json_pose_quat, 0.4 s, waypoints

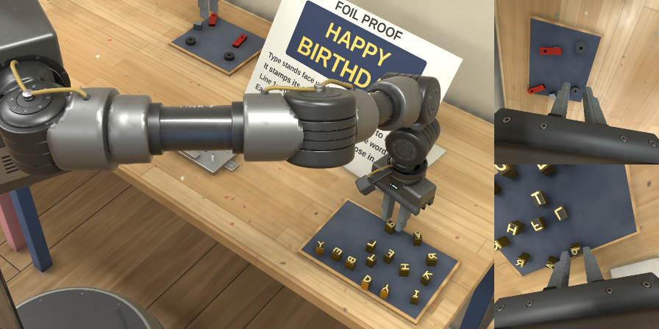R 630 -388 41, 0 0 -100, -23 97 0, 23. L 563 281 123, 0 0 -100, -91 -41 0, 23. Base. Camera -10 -1035 1055, 32 63 -71, 89 -45 1
{"right": {"position": [0.630, -0.388, 0.041], "rotation": [0.002, -0.118, 0.993, -0.001], "gripper": 0.023}, "left": {"position": [0.563, 0.281, 0.123], "rotation": [0.001, 0.839, -0.545, -0.002], "gripper": 0.023}, "base": [0.000, 0.000, 0.000]}

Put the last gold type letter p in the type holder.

{"right": {"position": [0.631, -0.388, 0.032], "rotation": [0.003, -0.118, 0.993, -0.001]}}
